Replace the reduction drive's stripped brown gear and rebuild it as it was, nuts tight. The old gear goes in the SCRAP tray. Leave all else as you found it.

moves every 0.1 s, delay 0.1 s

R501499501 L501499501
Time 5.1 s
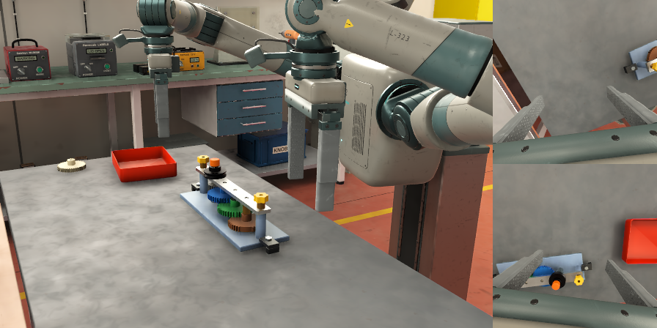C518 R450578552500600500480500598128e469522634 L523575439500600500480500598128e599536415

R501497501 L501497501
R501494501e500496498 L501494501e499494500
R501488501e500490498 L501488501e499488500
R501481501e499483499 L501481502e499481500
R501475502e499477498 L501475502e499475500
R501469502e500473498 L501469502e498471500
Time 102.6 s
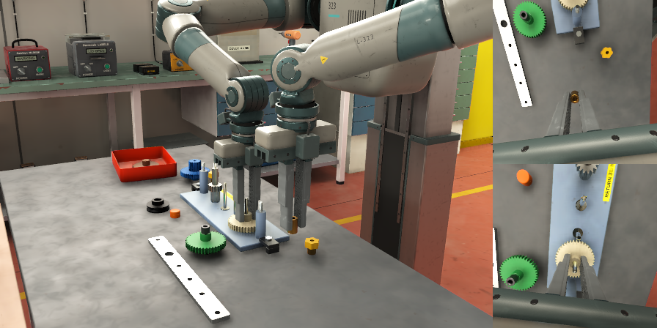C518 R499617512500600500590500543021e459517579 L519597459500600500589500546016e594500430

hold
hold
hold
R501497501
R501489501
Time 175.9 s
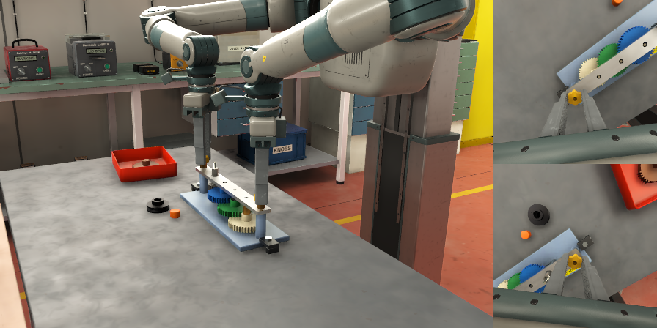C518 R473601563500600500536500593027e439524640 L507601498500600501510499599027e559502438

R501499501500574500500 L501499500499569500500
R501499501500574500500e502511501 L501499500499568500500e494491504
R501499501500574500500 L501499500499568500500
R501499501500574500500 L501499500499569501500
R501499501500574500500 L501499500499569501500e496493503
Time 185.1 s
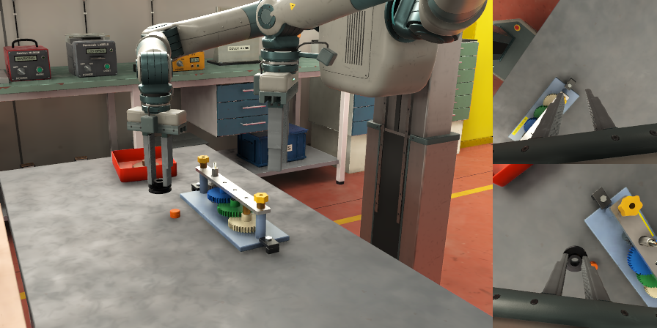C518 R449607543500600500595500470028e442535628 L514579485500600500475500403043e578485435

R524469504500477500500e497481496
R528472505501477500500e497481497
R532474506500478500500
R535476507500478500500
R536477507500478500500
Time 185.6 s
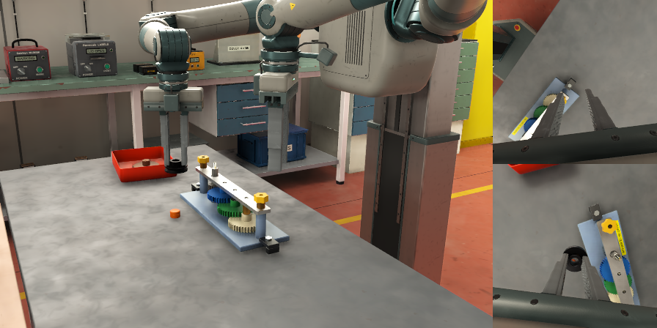C518 R460596544499600500600501502028e440527627 L514579485500600500475500403043e578485435

R536478507501477499500
R535481506501477499500
R532484506500478499500
R529489506500480500500
R526494505500483500500
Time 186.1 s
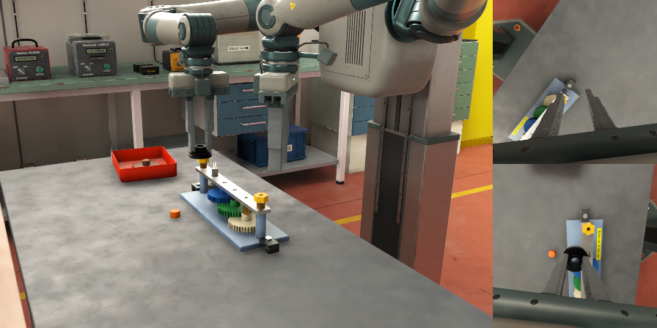C518 R474588546500600500594500534028e440522625 L514579485500600500475500403043e578485435

R521502504500488500500
R516510503
R510512503
R505509503
hold
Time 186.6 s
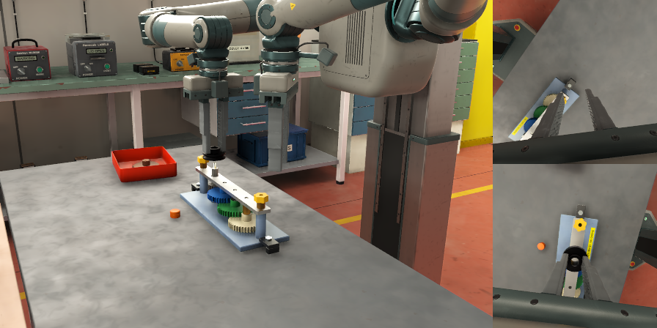C518 R481591547500600500589500546028e441523622 L514579485500600500475500403043e578485435

hold
hold
hold
R500505500
R500512500
R501516501
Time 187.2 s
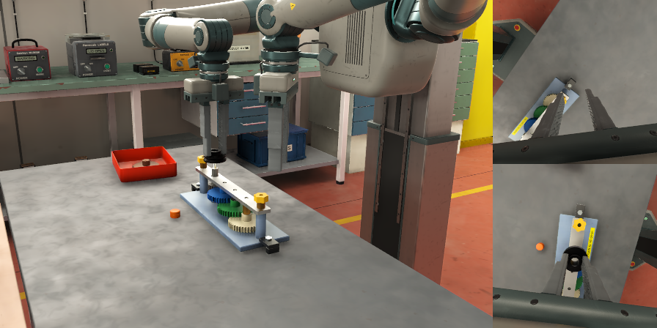C518 R481592548500600500589500546028e441525622 L514579485500600500475500403043e578485435

R501515501
R501514502
R501513501
R500512501
R500511501
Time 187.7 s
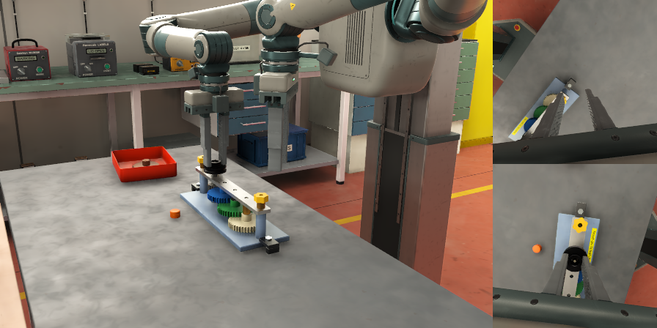C518 R481599547500600500589500546028e442529623 L514579485500600500475500403043e578485435

hold
hold
hold
hold
R501500501500500500515
hold
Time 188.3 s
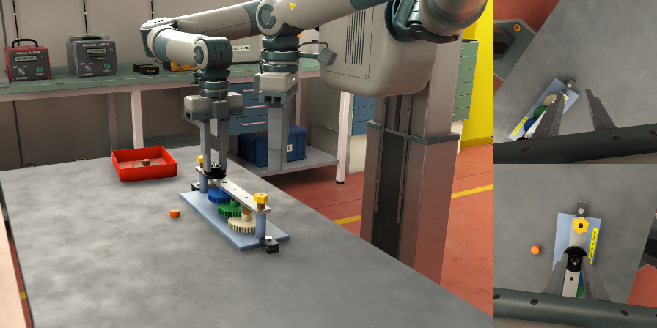C518 R481601547500600500589500546028e442531623 L514579485500600500475500403043e578485435

hold
hold
R500498502
R500490501
R498482500500500500494
R491473494
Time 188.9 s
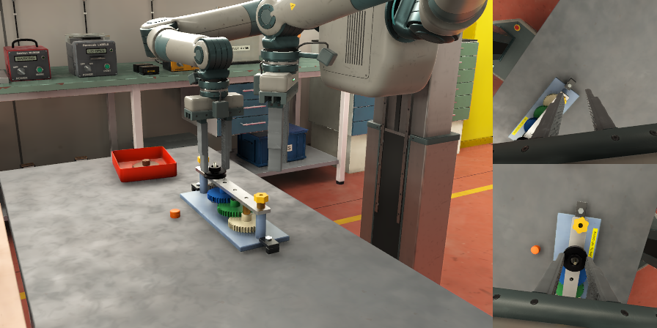C518 R481601547500600500589500546043e442531623 L514579485500600500475500403043e578485435

R481470487
R468479477
R459495471
R456513469
R459525472
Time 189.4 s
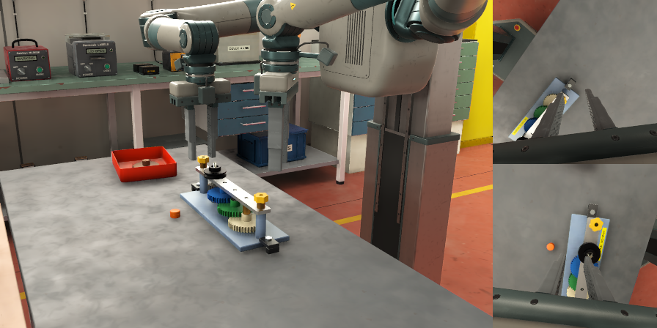C518 R472593541500600500589500546037e441525620 L514579485500600500475500403043e578485435

R468534478
R477538485
R487541492
R492542496
R497537499
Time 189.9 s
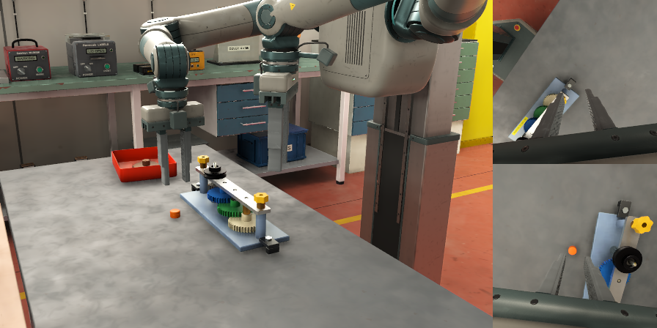C518 R459605532500600501589499546037e444531615 L514579485500600500475500403043e578485435

R499529500
R500518501
hold
hold
R501500501
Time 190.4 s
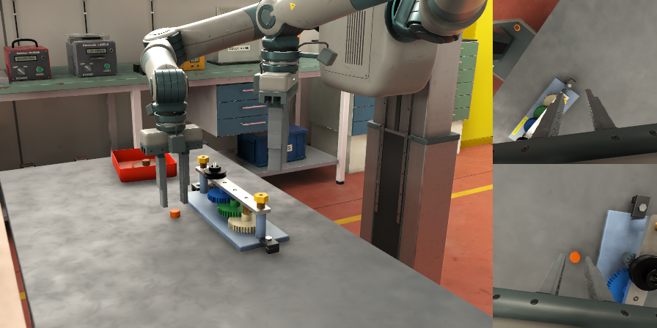C518 R458617531500600500589500546037e445537614 L514579485500600500475500403043e578485435

hold
hold
R501507501
R501515501
R501519501
R501517501
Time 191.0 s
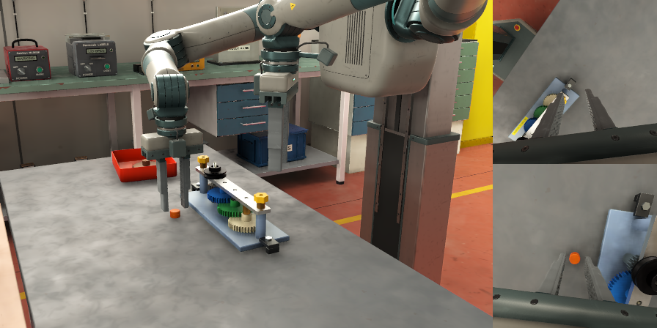C518 R458620531500600500589500546037e446539614 L514579485500600500475500403043e578485435

R501511501
hold
hold
hold
hold
R500499501500500500463
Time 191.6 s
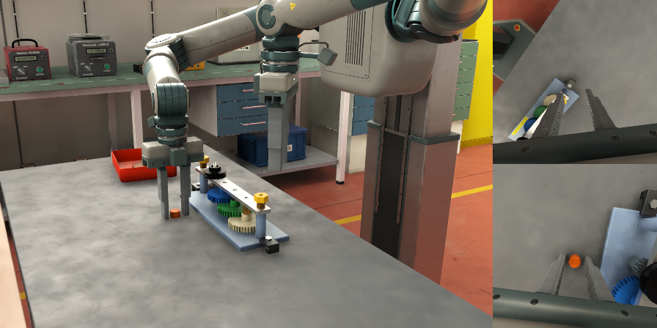C518 R459624531500600500589500546037e447541614 L514579485500600500475500403043e578485435

hold
hold
hold
R500495501
R500488501
R501476502
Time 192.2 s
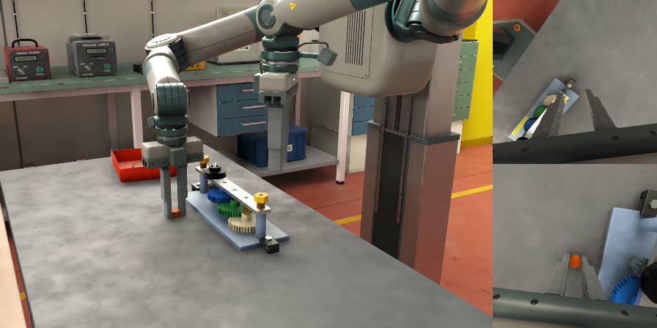C518 R458624531500600500589500546022e447541614 L514579485500600500475500403043e578485435

R501465502e494478501
R503456503
R505451505
R512451510
R520452516
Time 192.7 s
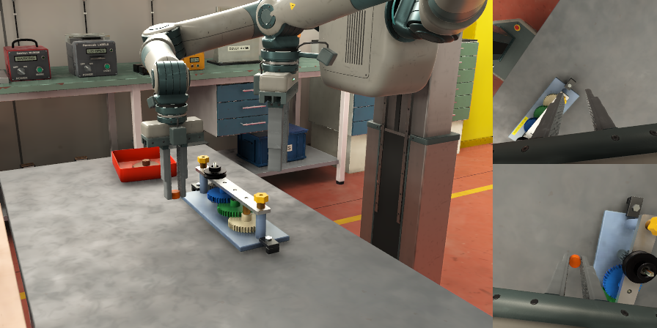C518 R459610531500600500589500546022e444533615 L514579485500600500475500403043e578485435

R529458523
R538465529
R542474532
R543484533
R536494528
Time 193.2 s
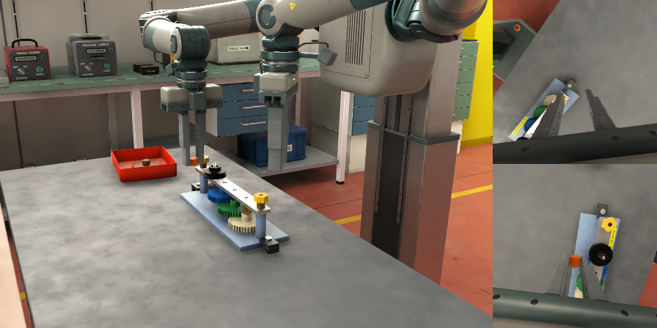C518 R471594540499600500589501546022e442525620 L514579485500600500475500403043e578485435

R526503520
R515508512
hold
hold
hold
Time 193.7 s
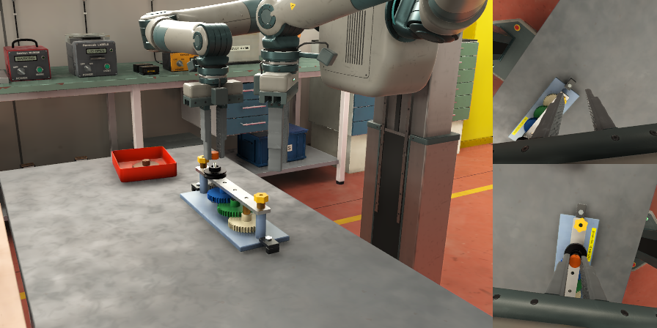C518 R480594547500600500589500546022e441526622 L514579485500600500475500403043e578485435

R501500502
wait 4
R500499502
hold
hold
hold
R501503501
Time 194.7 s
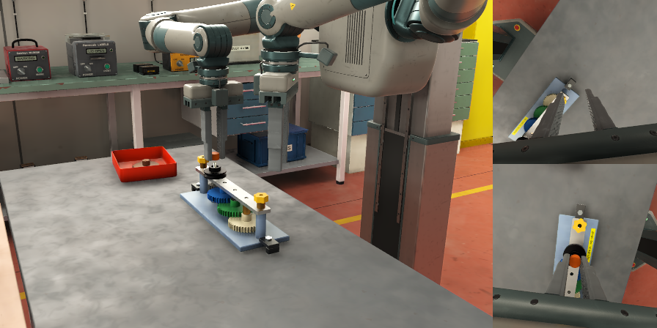C518 R481595548500600500589500546022e441526623 L514579485500600500475500403043e578485435

R501506501
R501509501
R501510501
R501510501
R501510501
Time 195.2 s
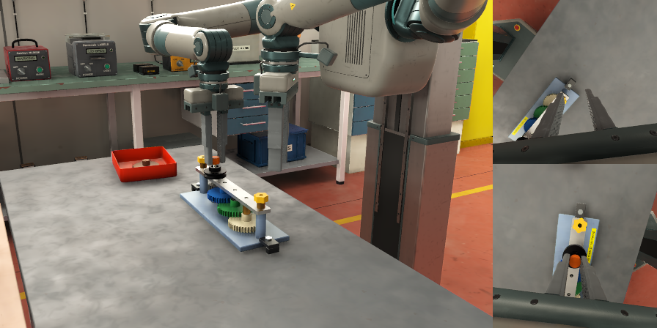C518 R481598548500600500589500546022e441528623 L514579485500600500475500403043e578485435

R501507501
hold
hold
hold
R501502502
R501499502
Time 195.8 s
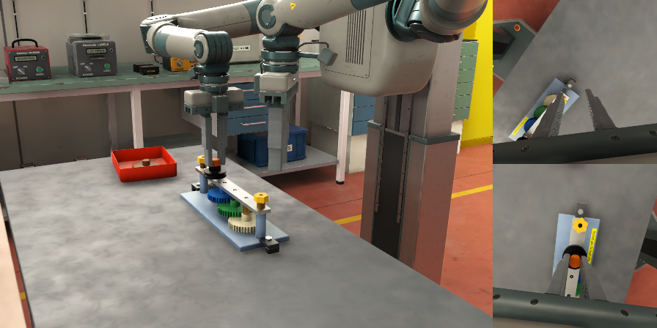C518 R481598548500600500589500546022e442529622 L514579485500600500475500403043e577485435

R501498502
hold
hold
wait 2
R501498502500499500515
hold
